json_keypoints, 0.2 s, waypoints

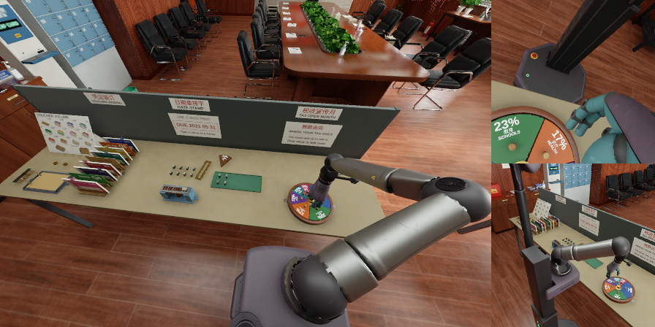R 454 -147 990, 28 -10 -95, -90 31 -30, 47, tips 15 16 124, 24 78 125, 6 78 125, -10 40 66, -22 39 59. Base. Head 8 51. Camera 17 163 1757, 62 9 -78, 14 -99 0
{"arm": {"points": [419.9, -134.9, 1104.6, 483.9, -157.3, 1000.0, 423.4, -136.2, 980.0], "thumb": [14.9, 15.7, 124.3], "index": [23.5, 77.8, 125.0], "middle": [6.2, 77.8, 125.3], "ring": [-10.0, 40.4, 65.9], "little": [-21.7, 39.3, 59.2]}, "base": [0.0, 0.0, 0.000], "head": [0.139, 0.890]}

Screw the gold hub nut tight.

{"arm": {"points": [413.5, -134.6, 1109.7, 479.2, -156.0, 1005.9, 418.2, -136.0, 985.1], "thumb": [15.5, 14.9, 124.4], "index": [24.1, 78.5, 125.5], "middle": [6.2, 78.2, 125.5], "ring": [-10.0, 40.3, 65.3], "little": [-21.0, 39.5, 58.2]}, "base": [0.2, 0.5, 0.000], "head": [0.137, 0.890]}
